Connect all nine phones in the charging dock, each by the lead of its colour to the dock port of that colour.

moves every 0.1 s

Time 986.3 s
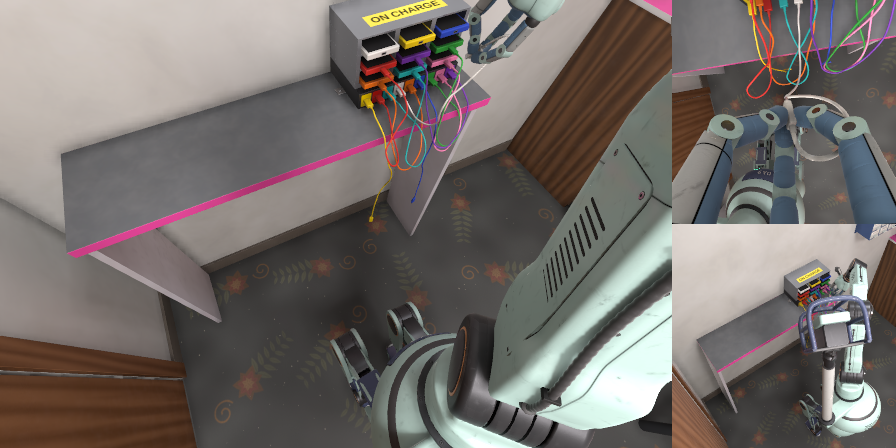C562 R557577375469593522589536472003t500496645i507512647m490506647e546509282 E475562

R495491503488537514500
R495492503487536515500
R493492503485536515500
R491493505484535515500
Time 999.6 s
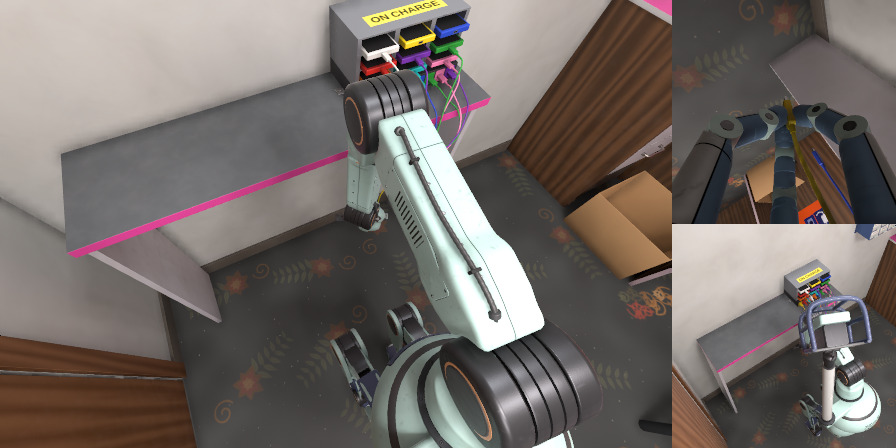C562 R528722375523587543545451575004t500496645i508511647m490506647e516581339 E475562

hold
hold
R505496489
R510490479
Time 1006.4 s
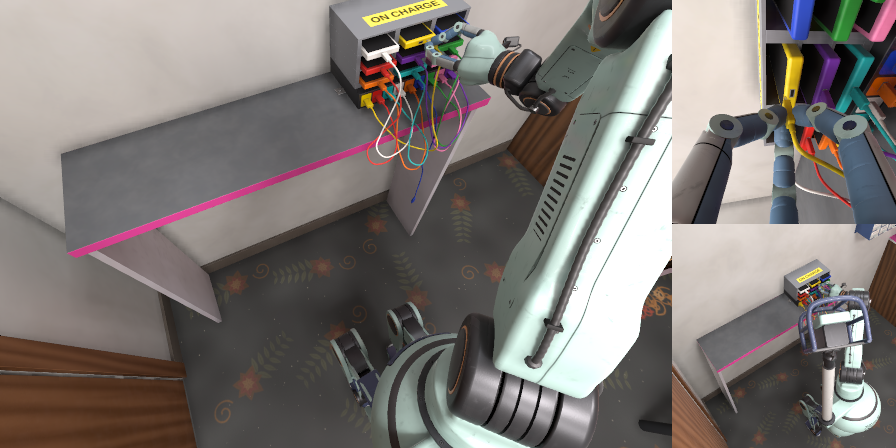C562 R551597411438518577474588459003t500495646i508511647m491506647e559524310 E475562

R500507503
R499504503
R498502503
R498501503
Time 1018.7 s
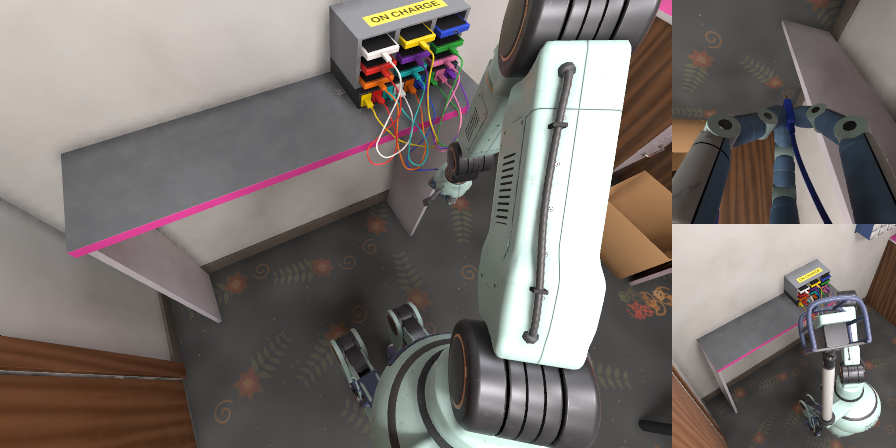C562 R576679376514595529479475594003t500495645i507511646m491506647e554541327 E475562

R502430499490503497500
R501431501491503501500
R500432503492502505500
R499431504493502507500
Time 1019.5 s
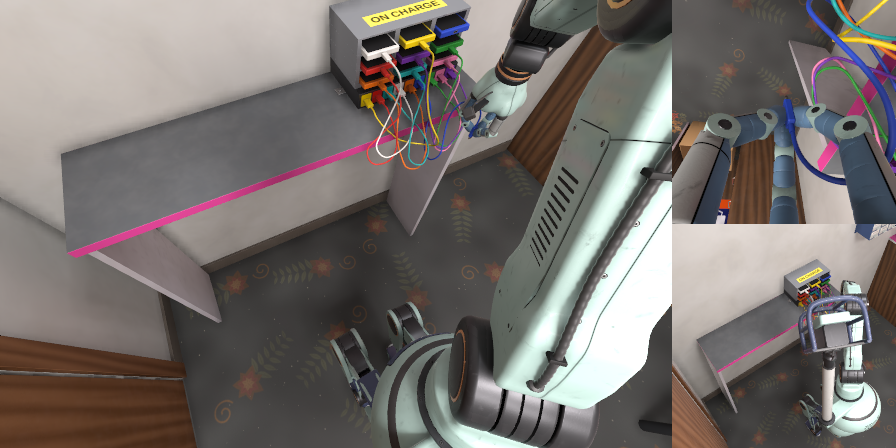C562 R576620376501599512484488598003t500495645i507511646m491506647e550516297 E475562

R496436506503498507500
R498442504503500505500
R499453503501510505500
R500466503500522506500
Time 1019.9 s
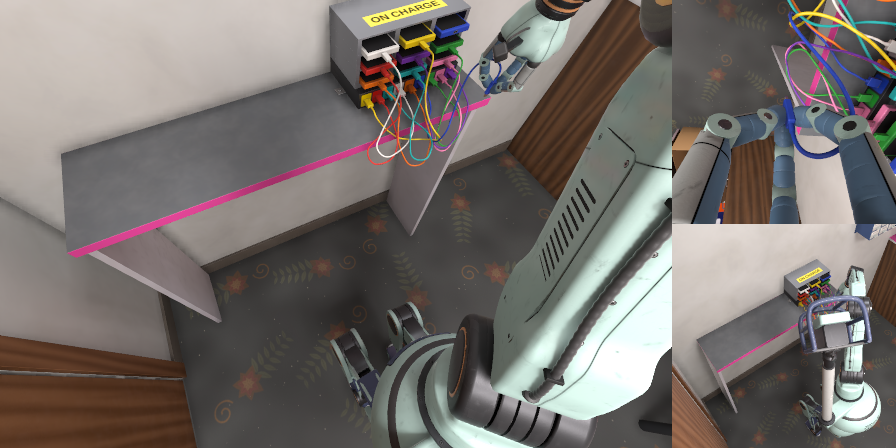C562 R574595378493598516490483598003t500495645i507511646m491506647e549512290 E475562

R500477503499532508500
R500484503498540510500
R500487504497543512500
R500489504497543513500
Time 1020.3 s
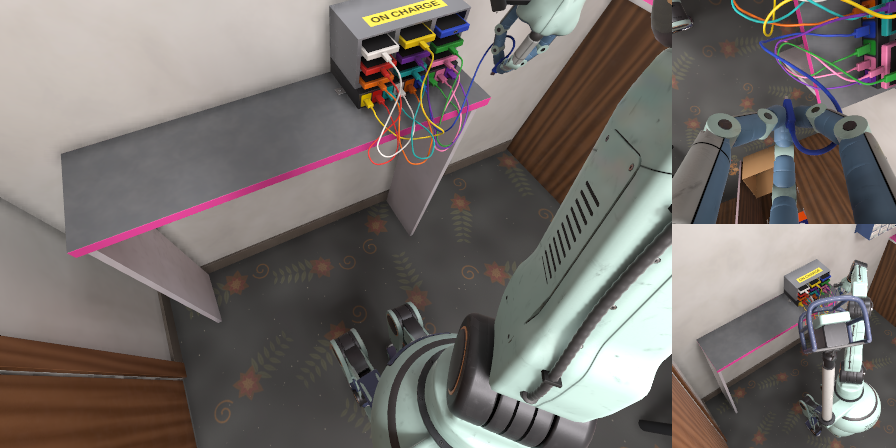C562 R574586379488597519546489588003t500495645i507511646m491506647e549511288 E475562

R500490504496543513500
R500490504494544513500
R500491504494543513500
R500491504494542514500
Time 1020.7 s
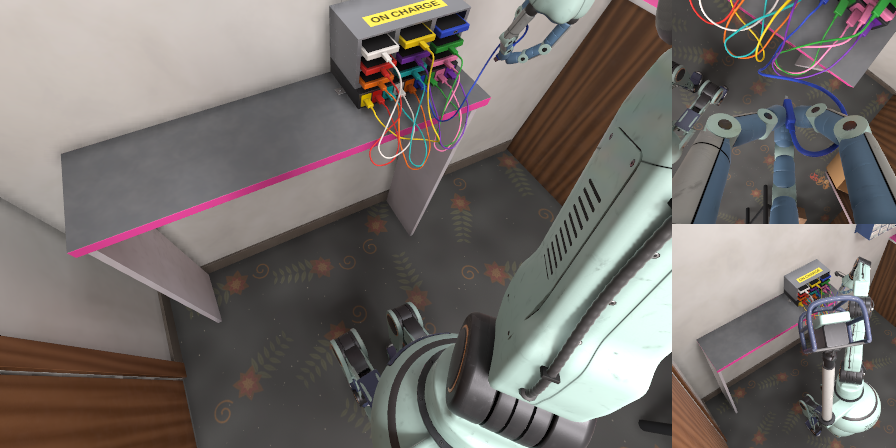C562 R574582381482596522591508541003t500495645i507511646m491506647e550512289 E475562

R500491504493542514500
R500491504492542515500
R500491504491542515500
R500491504491542515500
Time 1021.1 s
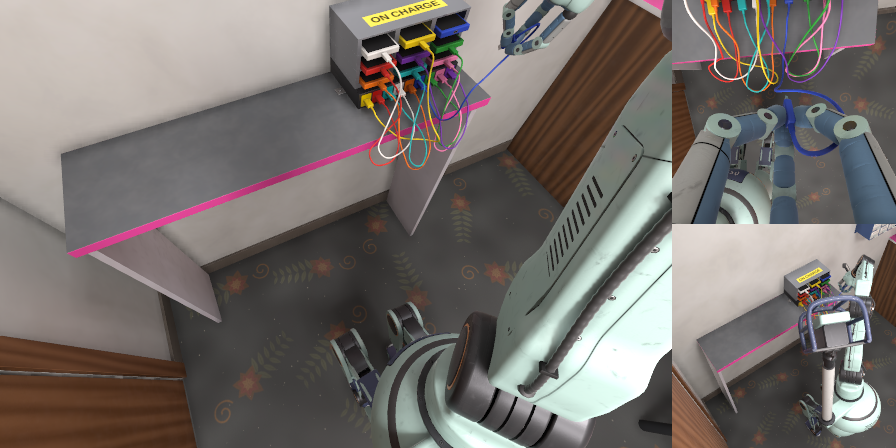C562 R574578383475594524593530478003t500495645i507511646m491506647e552512290 E475562

R500491505490541515500
R500491506489541516500
R500491507489541517500
R500491509489540517500
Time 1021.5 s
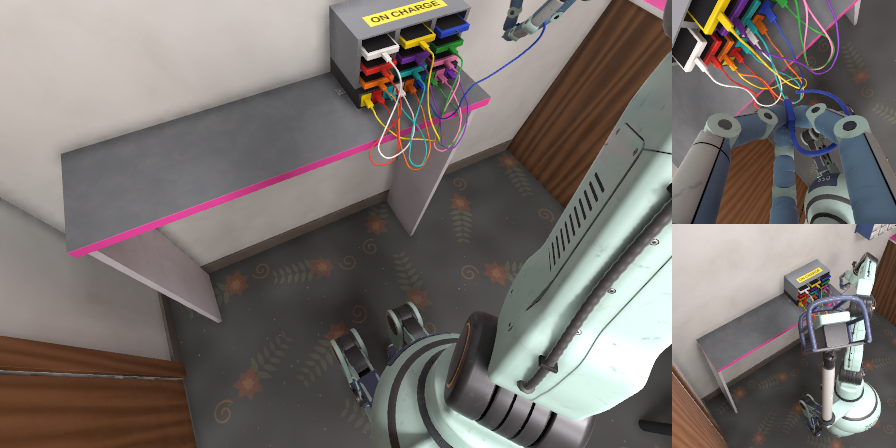C562 R573574385468591527552541425003t500495645i507511646m491506647e553513292 E475562

R499491513488537516500
R497496516490531515500
R499513516501518512500
R503529512514506510500
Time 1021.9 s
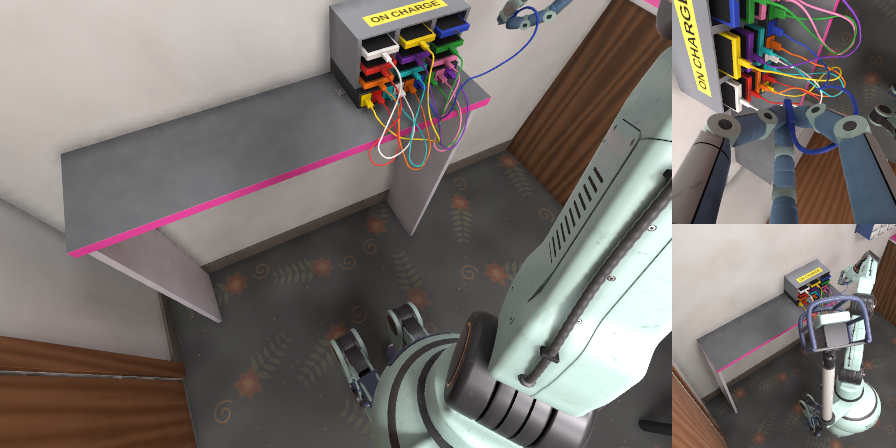C562 R572574392461586533507539408003t500495645i507511646m491506647e556515295 E475562

R507534510522501510500
R511532511525501510500
R514529513526501510500
R514526515526500511500
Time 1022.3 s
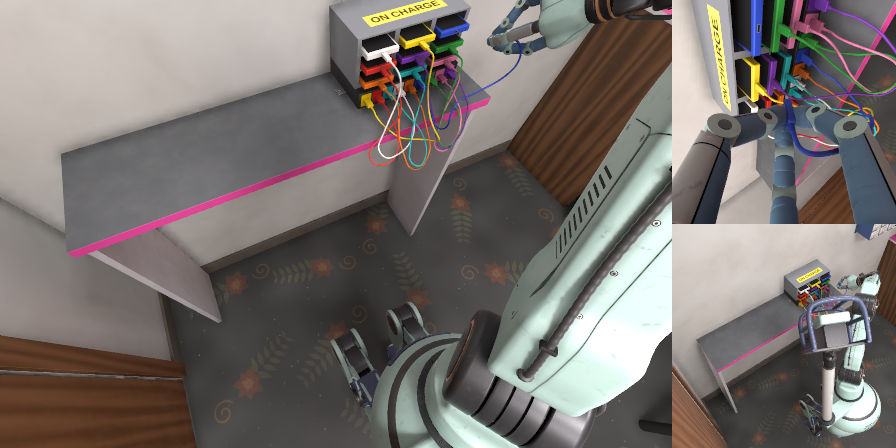C562 R576587398449562560497568427003t500495645i507511646m491506647e560516296 E475562

R506521520526500512500
R496515527526501512500
R488512532523501511500
R486512533519500510500
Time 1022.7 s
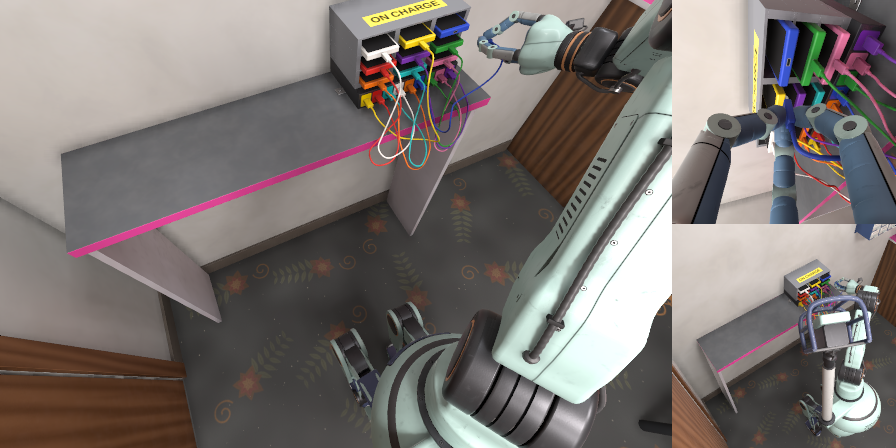C562 R575593410442527577483588456003t500495645i507511646m491506647e568525308 E475562

R486510529511500506500
R489507522
R493502511
hold
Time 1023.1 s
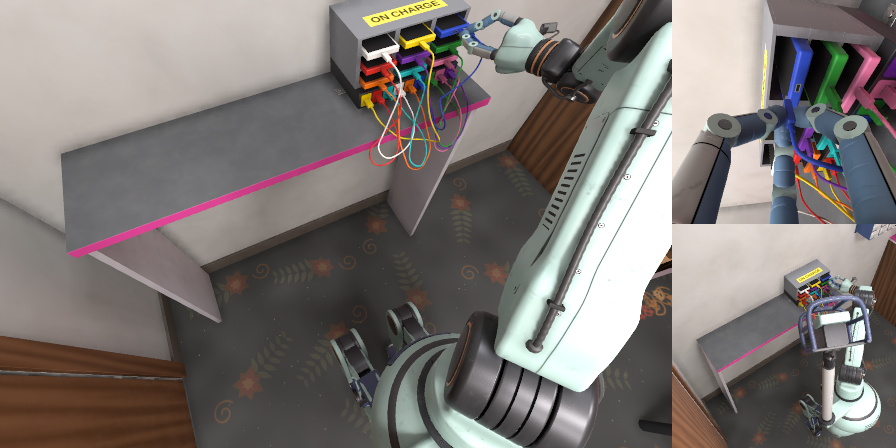C562 R571596419440516578478591465003t500495645i507511646m491506647e570531315 E475562

R500500500
hold
R500501501501500500500
R502504503501500498500
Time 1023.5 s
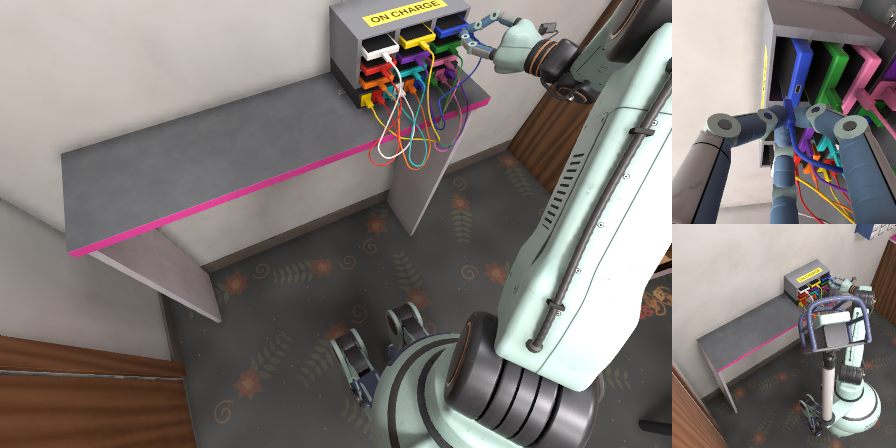C562 R571596419440516579479591465003t500495645i507511646m491506647e570531315 E475562

R503507505502499497500
R502507505
R500506504
R499504503
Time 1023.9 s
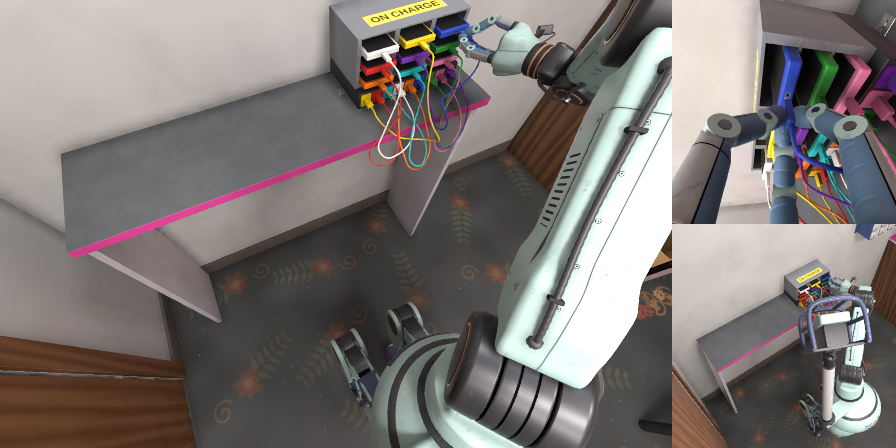C562 R571599421440516578481592467003t500495645i507511646m491506647e571534317 E475562

R498502503
R498501503
R498501502
R497501502
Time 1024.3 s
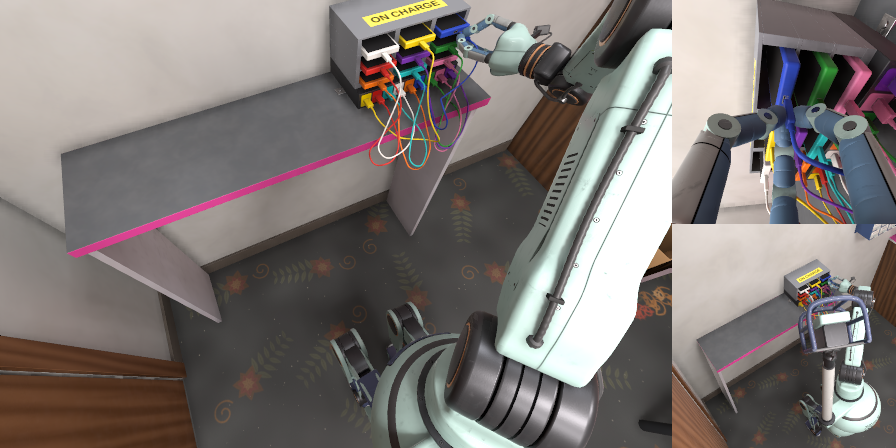C562 R570600423440516578481592467003t500495645i507511646m491506647e571535318 E475562

R496500502
R496500501
R497501501
R497501501
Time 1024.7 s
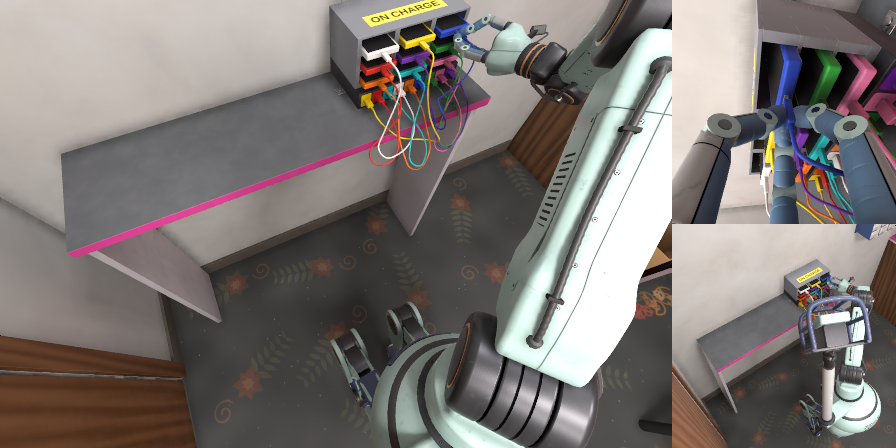C562 R569600423440516578481592467003t500495645i507511646m491506647e570535318 E475562

R497501501
R498500502500500499500
R499500503
hold
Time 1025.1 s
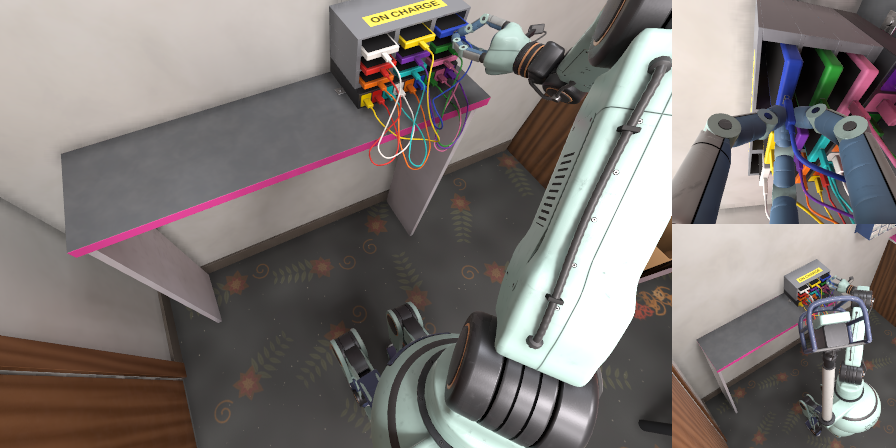C562 R568600424440516578482593467003t500495645i507511646m491506647e570535319 E475562

hold
hold
R499500502
hold
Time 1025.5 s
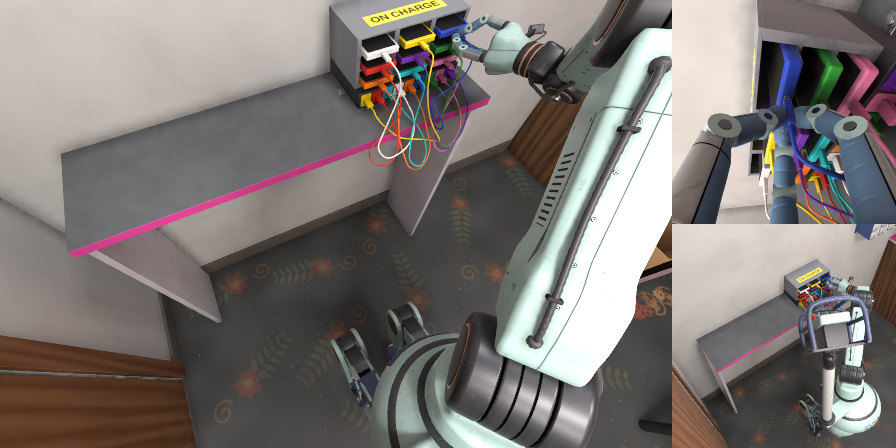C562 R568600424440516578482593467003t500495645i507511646m491506647e569535319 E475562

R498500504
R498500505
R497500507
R496500508
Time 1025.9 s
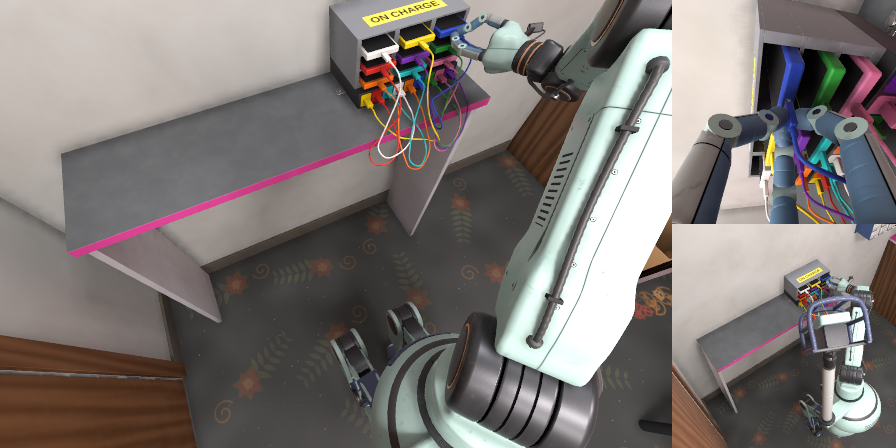C562 R568600425440517578482592467003t500497644i506512646m491506647e569535319 E475562

hold
hold
hold
R499500502
R500500500
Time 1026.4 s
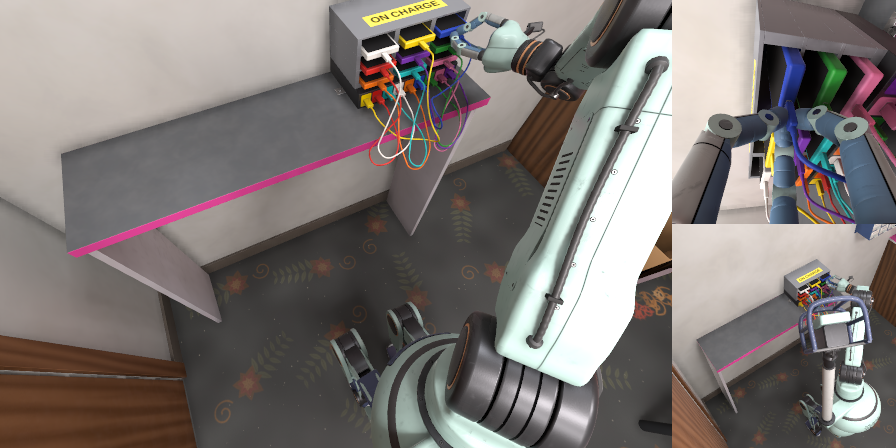C562 R568600425440517578482592467003t500496644i506512646m491506647e569535319 E475562

R500500500
R500500500
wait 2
Rt500488501i510506500m491505499
Rt500487498i510506499
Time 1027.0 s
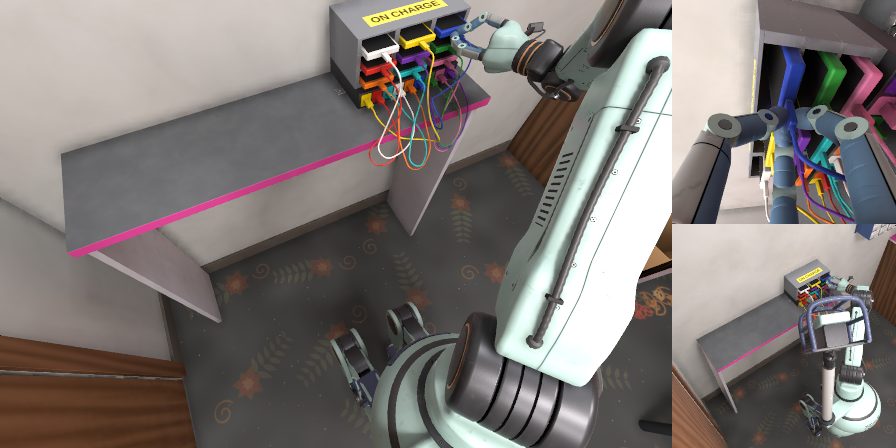C562 R568600425440516578482593467006t500495644i507513646m489506647e569535319 E475562

Rt500487497i510506498
Rt500487500i509503500
Rt500493503i504497501
Rt500497504i501495502
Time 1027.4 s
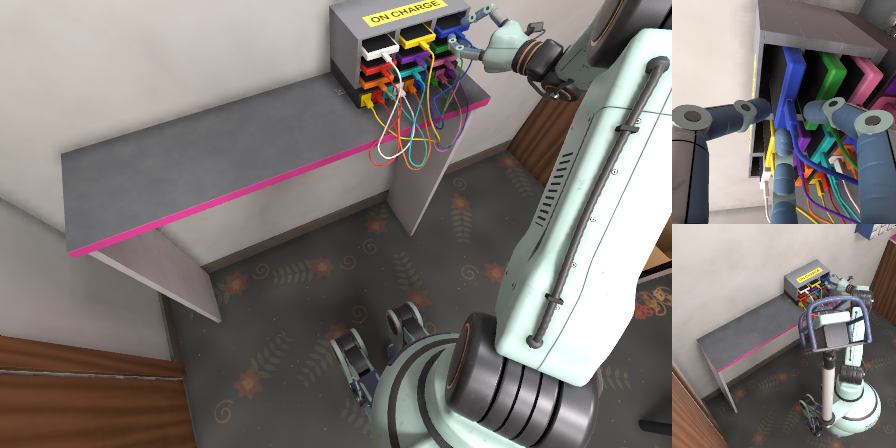C562 R568600425440516578482593467030t500478644i519517645m482511646e569535319 E475562

Rt500501503i499495502
Ri499496501
hold
hold
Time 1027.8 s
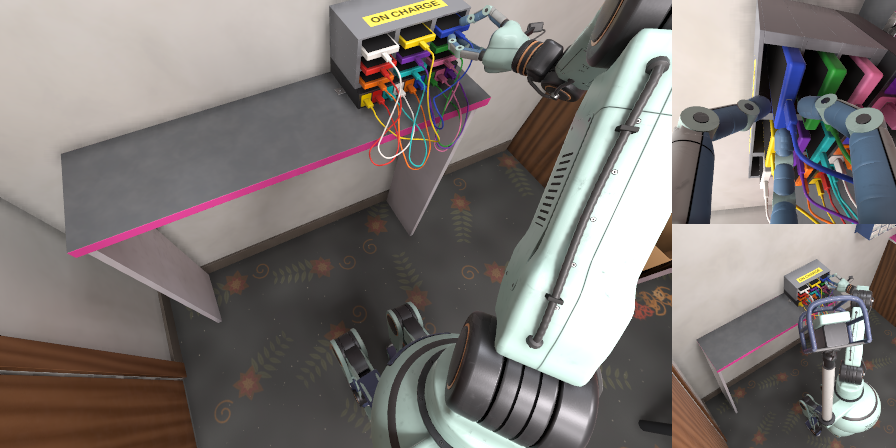C562 R568600425440516578482593467027t500479647i518511647m482511647e569535319 E475562

hold
R504498490
R509496480
R512494475
